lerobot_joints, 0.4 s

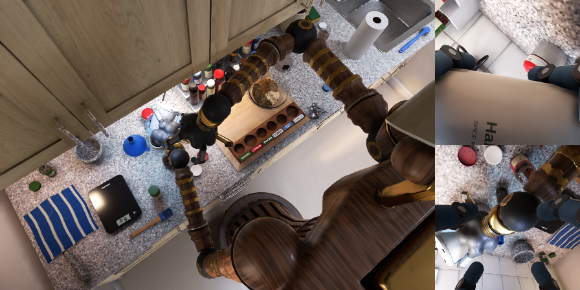R joints 14 84 -85 121 73 -83 31, 506 178 329, 17 29 -94, 24 91 33, 105, tips 0 -62 179, 62 0 178, 0 62 178, -63 0 179. L joints 92 16 -107 111 2 -39 15, 765 182 123, 91 -17 -37, -37 6 -93, 72, tips 0 48 175, 67 2 177, -5 -44 176, -25 -1 175. Torso joints 523. Base. Camera 171 337 1333, 25 -23 -94, -60 -80 3
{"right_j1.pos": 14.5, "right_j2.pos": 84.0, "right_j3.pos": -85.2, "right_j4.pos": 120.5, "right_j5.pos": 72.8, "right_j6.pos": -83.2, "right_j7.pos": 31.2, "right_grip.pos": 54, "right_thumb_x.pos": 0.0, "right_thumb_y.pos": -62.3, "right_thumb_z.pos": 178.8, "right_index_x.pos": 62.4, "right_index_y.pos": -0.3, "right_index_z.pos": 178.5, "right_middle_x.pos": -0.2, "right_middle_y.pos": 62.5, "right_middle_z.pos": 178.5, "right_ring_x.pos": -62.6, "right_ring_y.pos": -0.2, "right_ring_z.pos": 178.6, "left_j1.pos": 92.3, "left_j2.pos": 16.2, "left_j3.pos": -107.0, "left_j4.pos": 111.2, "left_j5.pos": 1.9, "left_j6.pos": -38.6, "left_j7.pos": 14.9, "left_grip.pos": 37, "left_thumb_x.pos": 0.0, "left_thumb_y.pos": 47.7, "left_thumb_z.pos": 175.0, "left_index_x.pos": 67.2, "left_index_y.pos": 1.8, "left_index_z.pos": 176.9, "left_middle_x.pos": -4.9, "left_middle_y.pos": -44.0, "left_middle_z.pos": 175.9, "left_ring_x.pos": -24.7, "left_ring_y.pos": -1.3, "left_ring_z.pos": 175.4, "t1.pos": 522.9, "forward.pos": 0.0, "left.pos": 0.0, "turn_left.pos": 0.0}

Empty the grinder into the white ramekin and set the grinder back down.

{"right_j1.pos": 14.5, "right_j2.pos": 84.1, "right_j3.pos": -85.2, "right_j4.pos": 120.5, "right_j5.pos": 72.8, "right_j6.pos": -83.3, "right_j7.pos": 31.2, "right_grip.pos": 54, "right_thumb_x.pos": 0.0, "right_thumb_y.pos": -62.3, "right_thumb_z.pos": 178.8, "right_index_x.pos": 61.8, "right_index_y.pos": -0.3, "right_index_z.pos": 178.4, "right_middle_x.pos": -0.2, "right_middle_y.pos": 62.3, "right_middle_z.pos": 178.5, "right_ring_x.pos": -62.4, "right_ring_y.pos": -0.2, "right_ring_z.pos": 178.7, "left_j1.pos": 93.3, "left_j2.pos": 15.9, "left_j3.pos": -105.7, "left_j4.pos": 111.3, "left_j5.pos": 5.6, "left_j6.pos": -39.0, "left_j7.pos": 22.0, "left_grip.pos": 29, "left_thumb_x.pos": -2.0, "left_thumb_y.pos": 29.2, "left_thumb_z.pos": 169.0, "left_index_x.pos": 40.5, "left_index_y.pos": -14.3, "left_index_z.pos": 172.0, "left_middle_x.pos": 5.4, "left_middle_y.pos": -5.1, "left_middle_z.pos": 156.8, "left_ring_x.pos": 4.4, "left_ring_y.pos": 9.7, "left_ring_z.pos": 159.4, "t1.pos": 522.7, "forward.pos": 0.2, "left.pos": 0.0, "turn_left.pos": 0.0}
